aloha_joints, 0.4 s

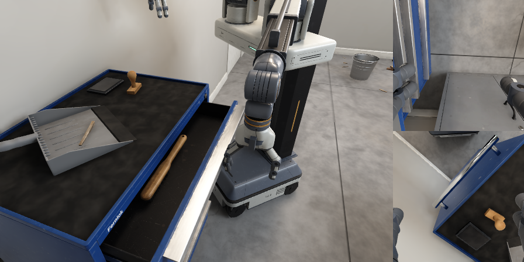R joints -21 115 156 0 -115 -69, 537 19 351, 0 0 -100, 0 100 0, 126, tips 0 -75 146, 12 74 147, -12 74 147. L joints 45 85 216 0 -85 -90, 494 622 51, 0 0 -100, -71 71 0, 99, tips 0 59 146, 12 -57 147, -12 -57 147. Torso joints 693. Camera 814 1002 534, -32 -74 -59, -91 41 -2
[0.791, 1.485, 0.216, -0.004, -1.487, -1.579, 0.78, 0.000, 0.059, 0.146, 0.012, -0.057, 0.147, -0.012, -0.057, 0.147, -0.368, 2.010, 0.156, 0.000, -2.009, -1.202, 1.00, 0.000, -0.075, 0.146, 0.012, 0.074, 0.147, -0.012, 0.074, 0.147, 0.693]

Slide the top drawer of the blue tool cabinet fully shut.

[0.680, 1.486, 0.220, -0.001, -1.489, -1.466, 0.83, 0.000, 0.059, 0.146, 0.012, -0.062, 0.145, -0.012, -0.063, 0.146, -0.367, 2.010, 0.156, 0.001, -2.009, -1.202, 1.00, 0.000, -0.075, 0.146, 0.012, 0.074, 0.147, -0.012, 0.074, 0.147, 0.693]
